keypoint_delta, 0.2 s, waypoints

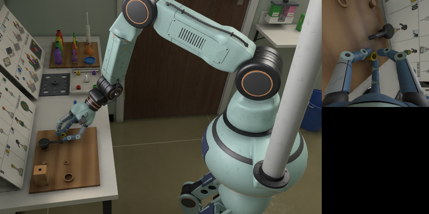R -287 800 787, -65 66 -38, -72 -38 58, 19, tips 0 -19 146, 13 7 145, -17 10 146. Base. Camera 835, 6 63 78, 100 -10 0

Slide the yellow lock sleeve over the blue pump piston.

R504459508496499504503503499t500502499i500500500m501498499 B499500500
